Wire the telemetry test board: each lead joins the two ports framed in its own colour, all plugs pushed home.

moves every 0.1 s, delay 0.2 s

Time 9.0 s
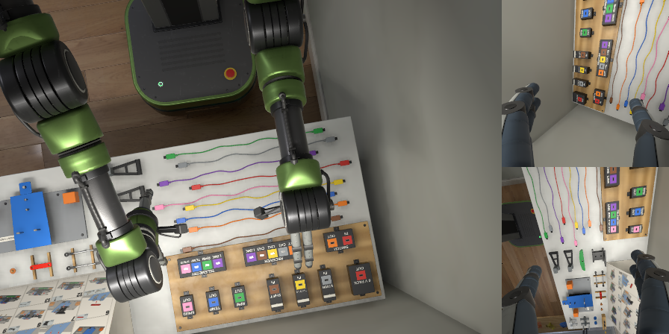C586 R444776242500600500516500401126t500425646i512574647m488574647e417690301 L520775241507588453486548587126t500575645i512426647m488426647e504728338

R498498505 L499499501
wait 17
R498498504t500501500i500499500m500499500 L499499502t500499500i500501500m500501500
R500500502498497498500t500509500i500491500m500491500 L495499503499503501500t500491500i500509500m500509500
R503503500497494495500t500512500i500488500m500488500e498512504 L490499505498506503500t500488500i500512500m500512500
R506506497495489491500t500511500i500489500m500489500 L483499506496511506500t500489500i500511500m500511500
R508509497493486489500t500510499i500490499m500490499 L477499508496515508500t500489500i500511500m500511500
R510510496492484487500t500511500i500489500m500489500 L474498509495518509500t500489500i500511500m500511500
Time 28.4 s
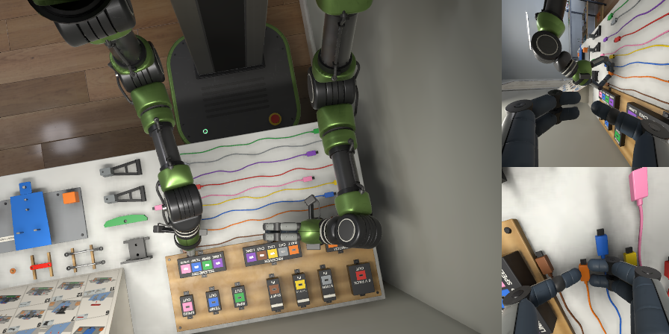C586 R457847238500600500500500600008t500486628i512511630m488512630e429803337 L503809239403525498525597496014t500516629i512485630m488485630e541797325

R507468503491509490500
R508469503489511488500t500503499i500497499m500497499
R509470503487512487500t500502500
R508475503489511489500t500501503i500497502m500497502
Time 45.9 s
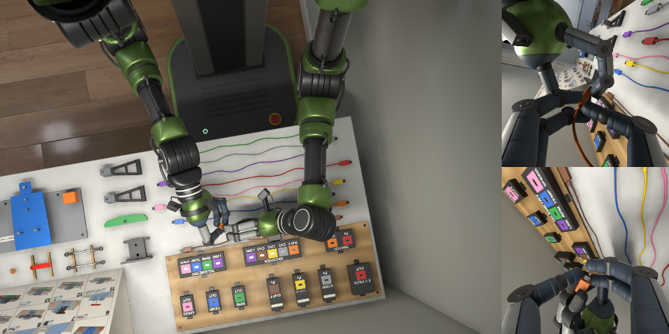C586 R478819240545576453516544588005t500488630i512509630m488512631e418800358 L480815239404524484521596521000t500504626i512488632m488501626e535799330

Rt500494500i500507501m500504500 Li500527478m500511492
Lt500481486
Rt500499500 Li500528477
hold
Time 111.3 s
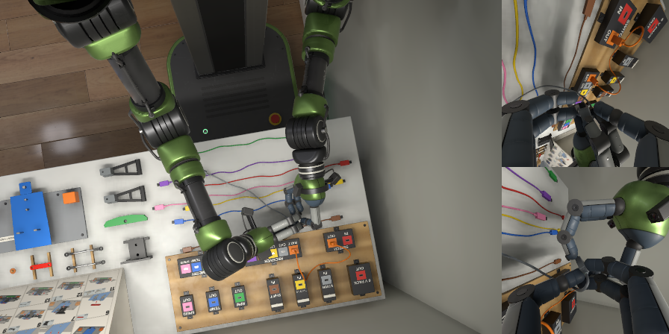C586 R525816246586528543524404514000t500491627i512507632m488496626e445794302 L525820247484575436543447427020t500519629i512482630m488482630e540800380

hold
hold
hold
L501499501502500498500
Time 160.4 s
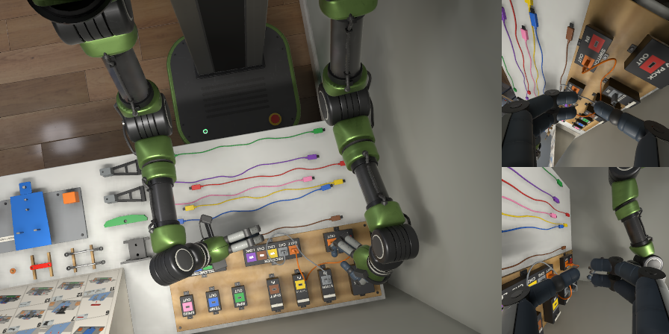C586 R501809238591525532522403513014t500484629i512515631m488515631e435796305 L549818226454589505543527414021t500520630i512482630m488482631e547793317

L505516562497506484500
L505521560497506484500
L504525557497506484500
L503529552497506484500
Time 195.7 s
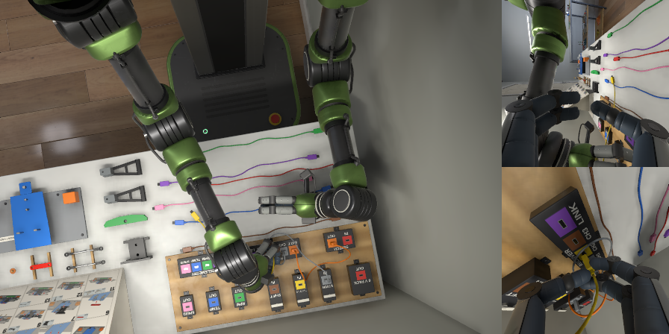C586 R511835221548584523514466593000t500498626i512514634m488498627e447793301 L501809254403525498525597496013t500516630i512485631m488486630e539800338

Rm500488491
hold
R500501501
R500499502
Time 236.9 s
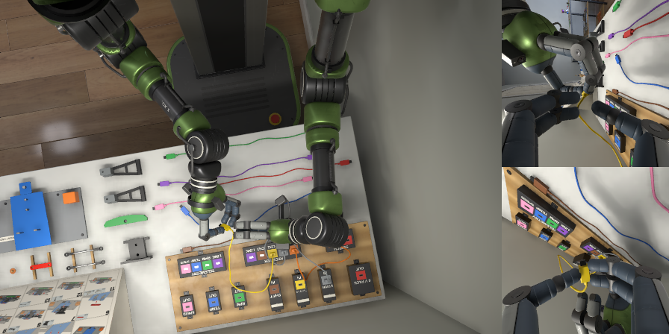C586 R480817241535572441558533575009t500486628i512512630m488513630e417801352 L485814239402522499522597489015t500517630i512485630m488485630e536797327

L492501501499500500500
hold
hold
Lt500495500i500505500m500505500
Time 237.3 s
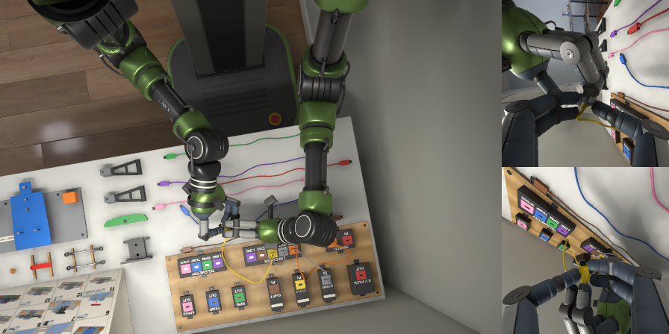C586 R480817241535572441558533575009t500486628i512512630m488512630e417801352 L479815239402520500520597485015t500517630i512485630m488485630e535797327

Rt500505498i500497499
Lt500495500i500505500m500505500
Lt500495500i500505500m500505500
Lt500499500i500505500m500505500
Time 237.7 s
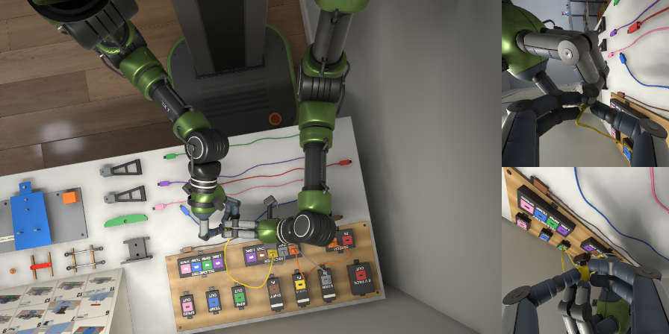C586 R480817241535572441558533575009t500486628i512512630m488512630e417801352 L479815239402520500520597485009t500514630i512487631m488488631e535797327

Li500505500m500505500
Lt500499499i500501500m500501500
Lt500488492i500507495m500506495
Lt500480485i500513491m500511491
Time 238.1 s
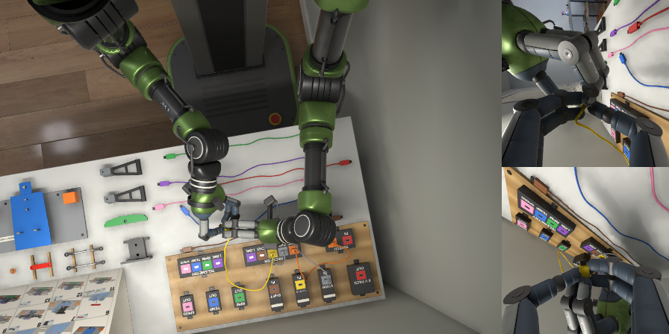C586 R480817241535572441558533575009t500486629i512512631m488512630e417801352 L479815239402520500520597485002t500512630i512491631m488494631e535797327

Lt500484488i500511492m500509493
Lt500486490i500513492m500506497
Lt500486490i500515490m500506497
Lt500485489i500517489m500507496
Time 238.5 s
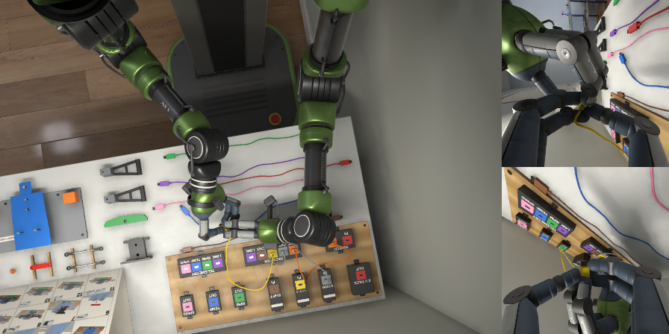C586 R480817241535572441558533575009t500486629i512512631m488512630e417801352 L479815239402520500520597485000t500507627i512490631m488499626e535797327

Rt500504497 Lt500483487i500519488m500509495
Rt500502499i500499500m500499500 Lt500481484i500521486m500510493
R500500501499499501500t500499500i500501500m500501500 Lt500479482i500523484m500512492
R499501501497495504500t500498500i500502500m500502500 Lt500479481
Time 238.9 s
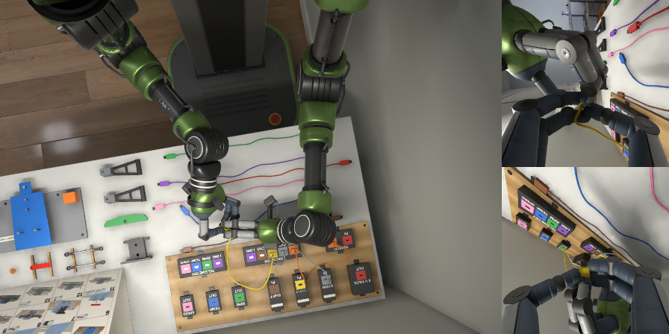C586 R480817241535572441558533575009t500486629i512512630m488512630e417801352 L479815239402520500520597485000t500506626i512490631m488501626e535797327

R498502500495490508500t500497500i500503500m500504500
R496502500493486511500i500503500m500503500 Li500524483
R495501500492484512500
R495501500491483512500i500502500m500501500
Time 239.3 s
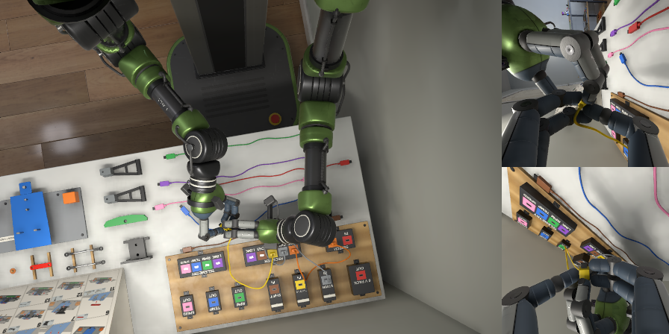C586 R480818241535572441553537576013t500484629i512514631m488514630e416801353 L479815239402520500520597485000t500505626i512489632m488503625e535797327

R495501500491483513500t500500501m500501500
R496502500491483513500t500499501i500501500
R496502500491483513500
R497501500493487509500
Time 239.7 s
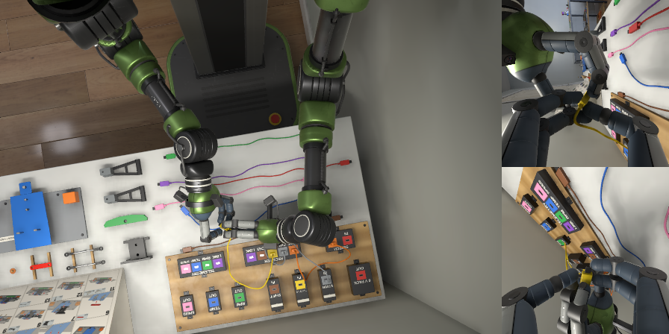C586 R479818240536572441531551580016t500483629i512516631m488516630e415800357 L479815239402520500520597485000t500505626i512489632m488503625e535797327

hold
R499499501
Rt500503500i500497500m500498500
Rt500505500i500495500m500495500
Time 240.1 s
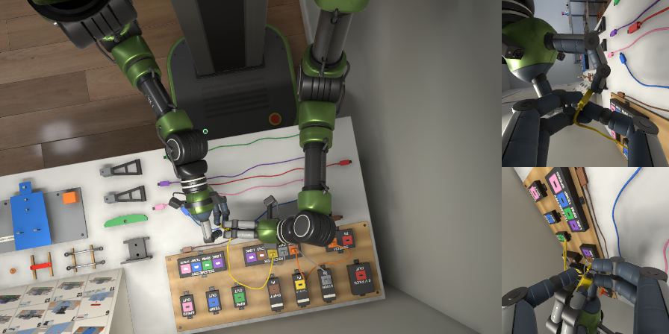C586 R477819240537571441512560579018t500482629i512517631m488517630e415799361 L479815239402520500520597485000t500505626i512489632m488503625e535797327

Rt500505500i500495500
Rt500505500i500495500m500501500
Rt500504497i500497498m500497498
Rt500510492i500493495m500492495
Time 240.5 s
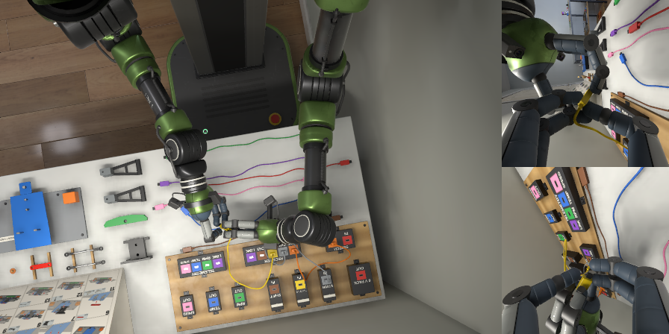C586 R477819240538571441511560579011t500486630i512513631m488514631e415799361 L479815239402520500520597485000t500505626i512489632m488503625e535797327

Rt500509492i500493495m500490495
Rt500505497i500496498m500492497
R500499501t500503500i500499501m500493498
hold
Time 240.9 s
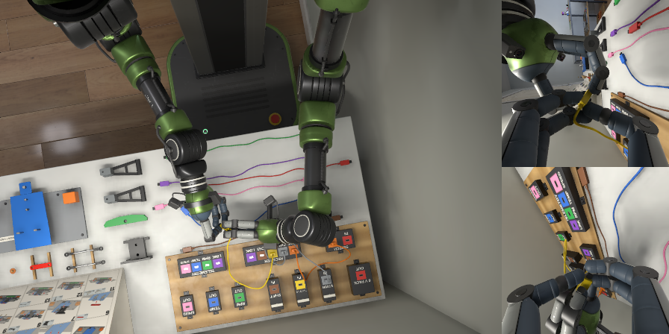C586 R477819240538571441511560579002t500491626i512507627m488514630e415799361 L479815239402520500520597485000t500505626i512489632m488503625e535797327

Rm500492497
Rt500504498i500499500
Rt500504498
Rt500503499i500500501 Lt500480483i500523484m500509493
Rm500493497 Lt500489491i500515490m500501498
Ri500501501 Lt500503500i500503496m500489503
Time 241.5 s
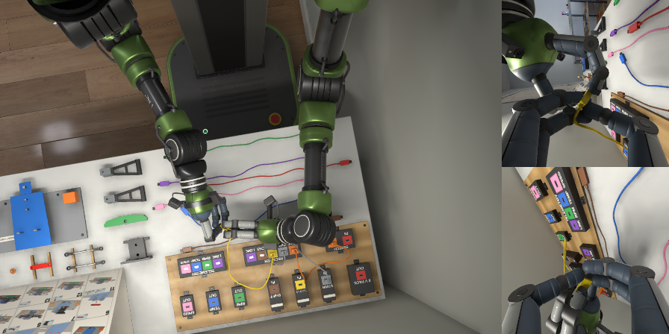C586 R477819240538571441511560579001t500491628i512505628m488513631e415799361 L479815239402520500520597485000t500505626i512489632m488503625e535797327

Rt500502499 Lt500510503i500497499m500484505
Ri500501500 Lt500511504i500496499m500486505
Lt500511504i500495500
Rt500502499i500501500m500494497 Lt500504502i500497500
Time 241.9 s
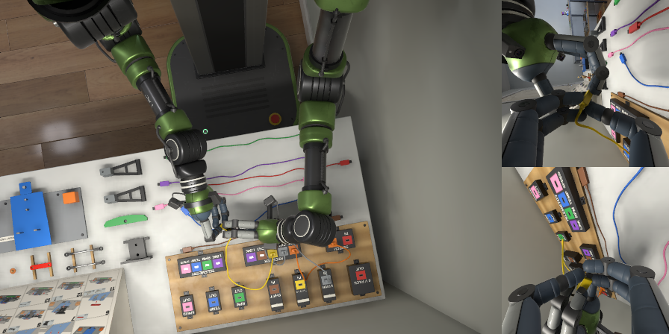C586 R477819240538571441511560579002t500490628i512506629m488513631e415799361 L479815239402520500520597485003t500510627i512488630m488492629e535797327

Li500499500m500498500
Lt500498499
Li500501500
hold
Rt500503499
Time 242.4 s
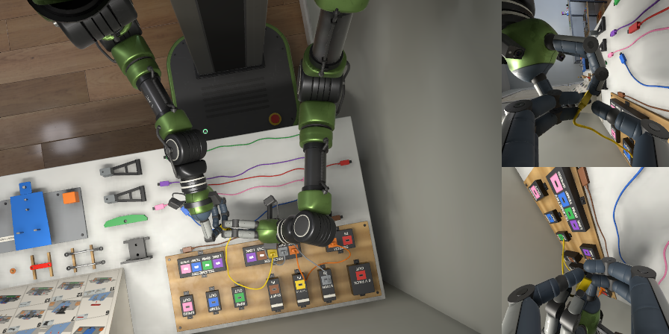C586 R477819240538571441511560579003t500490628i512507629m488513631e415799361 L479815239402520500520597485013t500516629i512485630m488486631e535797327

hold
hold
L501499502501495502500
L502499503503491504500
L503499504504489504500
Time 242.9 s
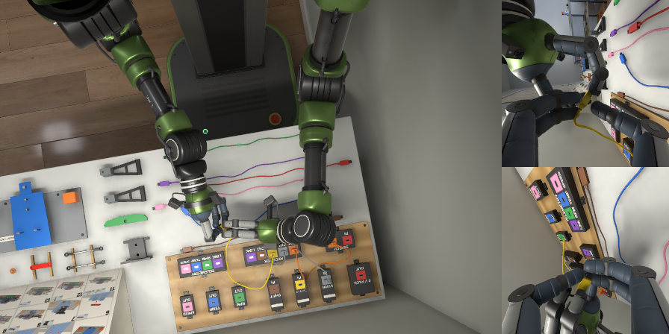C586 R477819240538571441511560579003t500490628i512507629m488513631e415799361 L479815239402520500520597485013t500515629i512486630m488486631e535797327

L503499503503490504500
Rt500502499 L502499502502493503500
hold
hold
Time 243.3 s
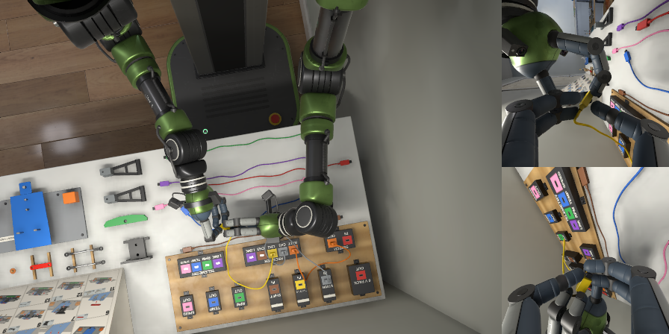C586 R477819240538571441511560579003t500490629i512507629m488513631e415799361 L480815240402516489517598491013t500515629i512486630m488486631e535799332

Lt500496500i500504500m500504500
Li500505500m500505500
Lt500495500i500505500
Lt500495500i500505500m500505500
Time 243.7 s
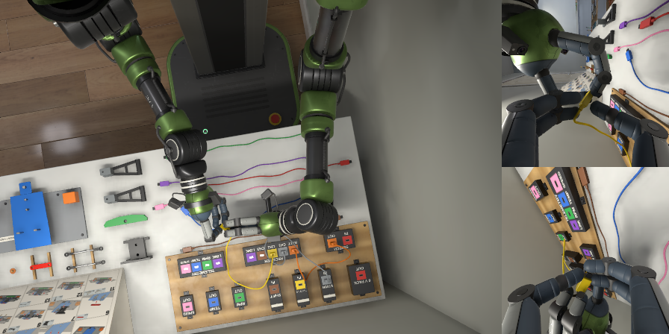C586 R477819240538571441511560579003t500490629i512507629m488513631e415799361 L480815240402515487516598492010t500514629i512487631m488487631e536799334

Lt500495500i500505500m500505500
Lt500501500i500500499m500505500
Li500499499m500505500
Lt500495497i500505497m500503498
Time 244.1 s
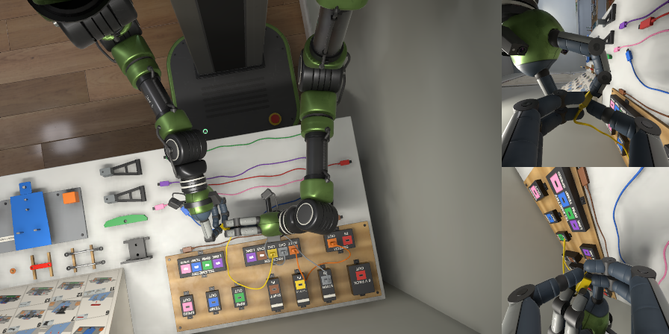C586 R477819240538571441511560579003t500490629i512507629m488513631e415799361 L480815240402515487516598492001t500509630i512491631m488492631e536799334

Lt500484489i500513493m500510493
Lt500482487i500515492m500511491
Lt500483486i500515491m500511492
Rt500503499i500499500m500493497 Lt500483487i500517490
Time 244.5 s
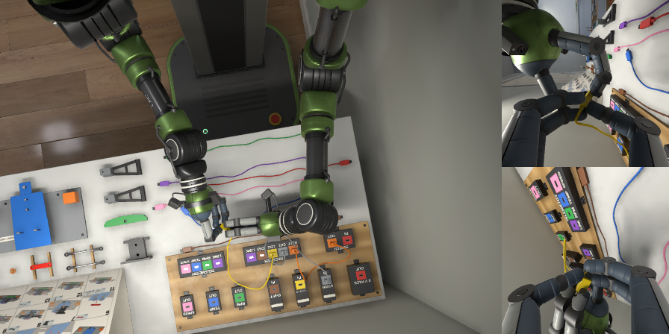C586 R477819240538571441511560579003t500490629i512507629m488513631e415799361 L480815240402515487516598492000t500508628i512491631m488498628e536799334

Li500518489
Rt500504498m500493497
Rt500505498 Lm500507496
Rt500506497i500499499
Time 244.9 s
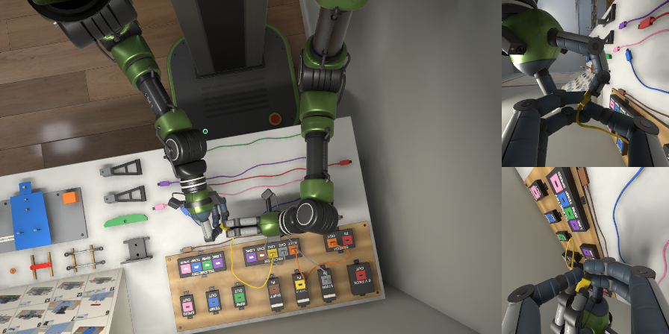C586 R477819240538571441511560579003t500489629i512506629m488512630e415799361 L480815240402515487516598492000t500506626i512490632m488500626e536799334

Rt500505498
Rt500504498 Lt500482486i500520486m500509494
Lt500480484i500522485m500510493
Rt500503499i500501501 Lt500479481i500524482m500512491
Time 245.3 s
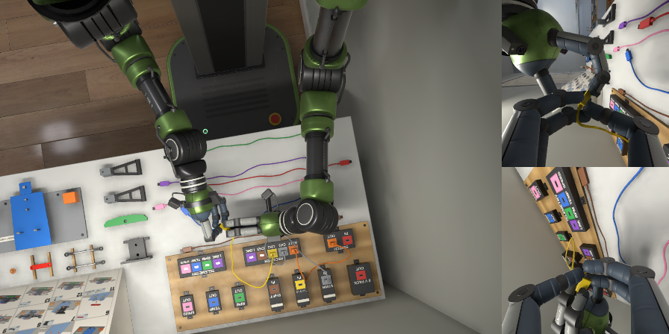C586 R477819240538571441511560579002t500490629i512505628m488512630e415799361 L480815240402515487516598492000t500506626i512490632m488501626e536799334

Lt500479481
Rm500494498 Li500525482
Lt500479482
Rm500495498
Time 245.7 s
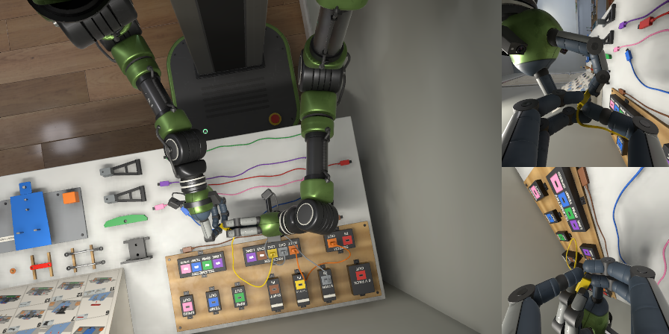C586 R477819240538571441511560579003t500489629i512506629m488512630e415799361 L480815240402515487516598492000t500505626i512489632m488502625e536799334

hold
Rt500503498i500501500
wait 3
Rt500505498i500499500m500494498
Rt500506497i500498499m500493497
hold
hold
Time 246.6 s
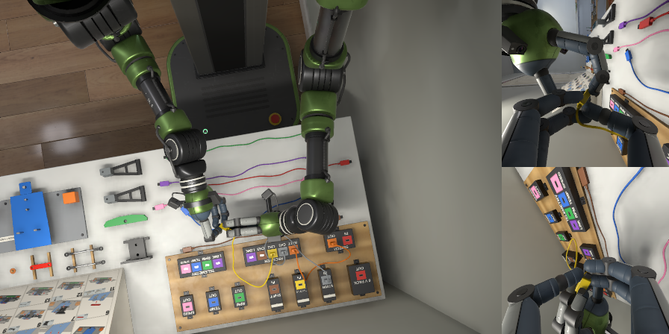C586 R477819240538571441511560579003t500489629i512507629m488512630e415799361 L480815240402515487516598492000t500504625i512489633m488502625e536799334

Rm500494498
Rt500504498
Ri500501500
hold
Ri500501501
Rm500495498
Rm500494498
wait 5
R500499501
hold
hold
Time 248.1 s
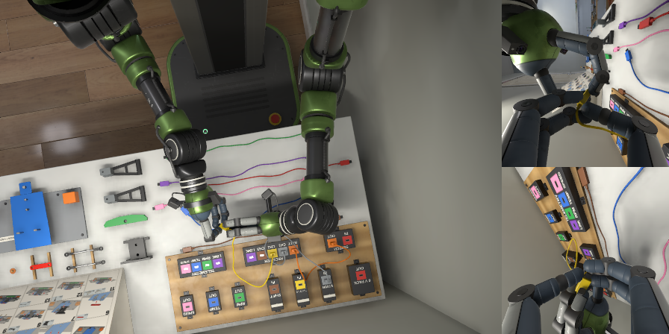C586 R477819240538571441511560579003t500490629i512506629m488512630e415799361 L480815240402515487516598492000t500504625i512489633m488503625e536799334

hold
Rm500495499
Rt500502499m500497499
R501501500t500499500m500499500
Rt500498500i500502500m500501500
Rt500497500i500503500m500503500
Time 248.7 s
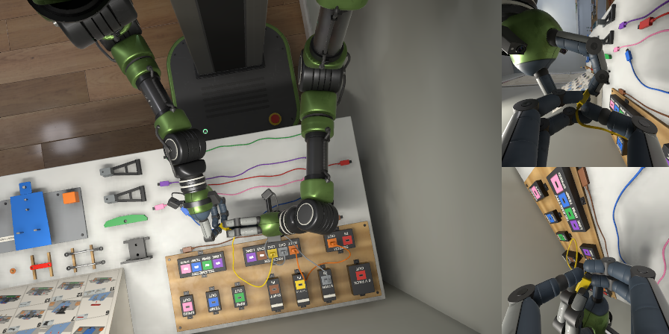C586 R477818240538571441511560579003t500489629i512506629m488513630e415799361 L480815240402515487516598492000t500504625i512488633m488503625e536799334

Rt500496500i500505500m500504500
Rt500493500i500510501m500507500 Lt500482485i500525482m500509494
Rm500504500 Lt500484488i500523484m500507496
Ri500507501 Lt500487491i500520487m500504498
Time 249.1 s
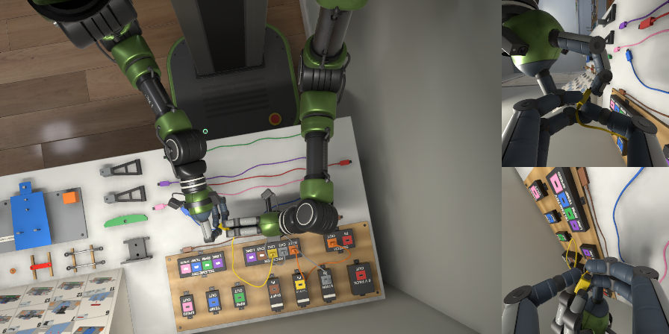C586 R477819240538571441511560579010t500485629i512510629m488515630e415799361 L480815240402515487516598492000t500504625i512488633m488503625e536799334

Lt500490494i500517489m500502499
Lt500491495i500516490m500501499
R498498503500501500500 Lm500502499
R495497506501503498500
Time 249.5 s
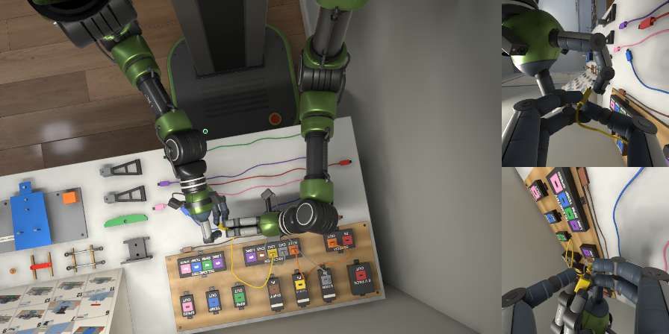C586 R477819240538571441511560579021t500480629i512518630m488519631e415799361 L480815240402515487516598492000t500504626i512489634m488502626e536799334

R490494512503507495500 L502500499499501499500
R483491519506511492500t500501500m500499500 L506500497498502497500
R483490519509513490500t500502499i500499500m500498499 L513500490495505494500
R489490515513512489500t500510495i500493497m500493497 L522500483492507490500
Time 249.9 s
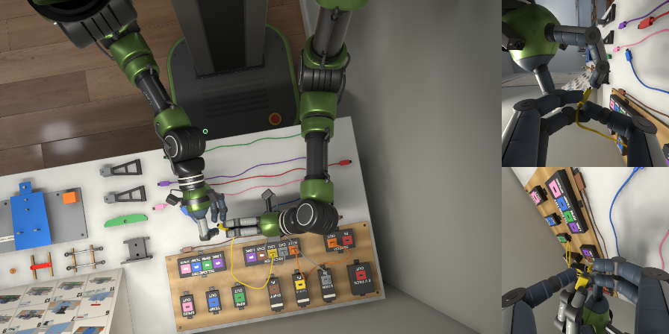C586 R475818242537571440517558580021t500480629i512518630m488519631e414798362 L480815239402515488516598491000t500504627i512489634m488501627e536799334

R500492507517509489500t500503498i500498499m500498499 L528500477489510487500
R509494501519507489500t500510495i500492497m500492497 L532500474487511485500
R514495497521505489500t500497503i500502502m500502502 L534500472487512485500
R516495496521504489500t500503500i500497500m500497500 L534500473487512484500
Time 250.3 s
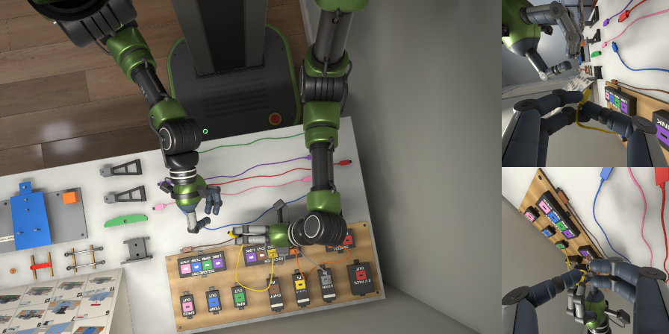C586 R472815247539575447534542584011t500486626i512514629m488515629e412797364 L487815234404526494526594480000t500504627i512489634m488501627e536797327

R516495496522503489500t500495504i500503502m500503502 L534500473487512484500t500488492i500518489m500505497
R515495496521503489500 L533500474486512484500t500489493i500517490m500504498
R515495495521503489500 L534500473486512484500t500487490i500519487m500506496
R515496495521503489500i500501501 L534500473487512484500t500485488i500521485m500508495
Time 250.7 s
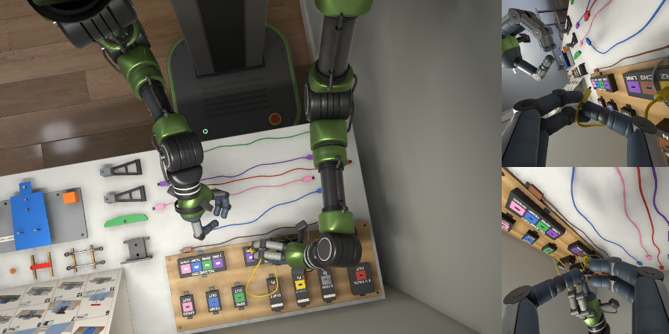C586 R477814245547581464542515589010t500486628i512513629m488513630e419801354 L499816224410543503538584462000t500504627i512489634m488501627e538793316

R515496494521504489500 L533500473487512484500t500483486i500523484m500510494
R515496495522504489500 L533500474487512485500t500481483i500525481m500511492
R514496495522504489500 L533500474486512485500t500479481i500527480m500512491
R515496495521503489500 L533499474486512485500
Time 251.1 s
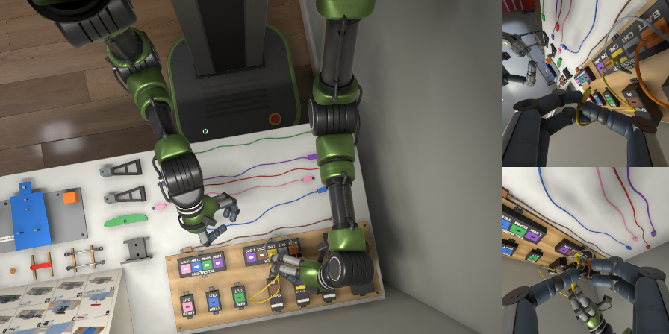C586 R483813244556581482546487588014t500484629i512515631m488515630e427802342 L511817215420559507546569444000t500504626i512488634m488502626e541787307

R514496495521503489500 L531502475487511485500
R515496495521503489500 L528505478489510486500t500481483i500526481m500510493
R514496495521504489500 L520512484492507490500t500483487i500524484m500507495
R515497495521504489500 L512520491495504494500t500486490i500521486m500505497
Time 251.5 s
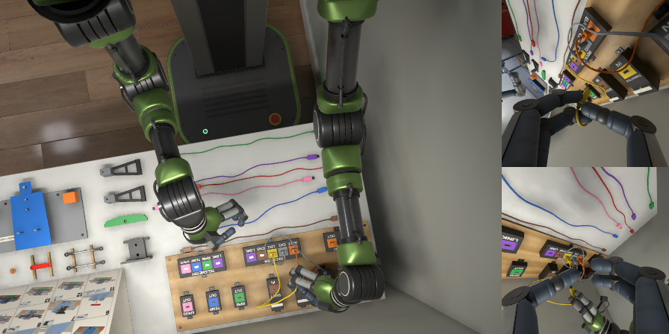C586 R488812242566575500546460579014t500484629i512515631m488515630e432802330 L522818206432573508547551428000t500503626i512488634m488503626e543782300

R515497495521504489500 L505526497t500489493i500518489m500502499
R515497495521504489500 L502528500t500491494i500517490m500501499
R515497495521504488500 L500523501t500490494
R514497495521504488500 L500515501
